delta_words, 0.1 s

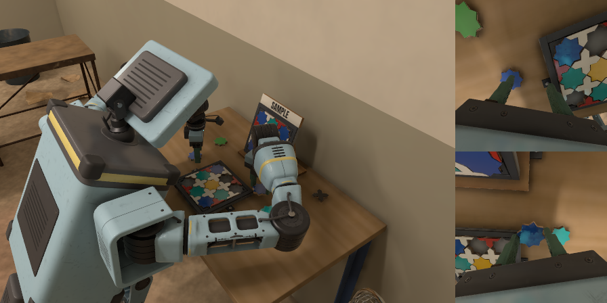R 110 824 891, 0 100 1, 76 0 -65, 52. L -112 826 1075, 0 100 0, 0 0 -100, 67. Base. Camera 878, 0 60 80, 100 0 0

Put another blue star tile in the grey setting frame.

R left 45 down 1 away 15 ccw 3 close 5 L left 13 down 7 away 33 cw 3
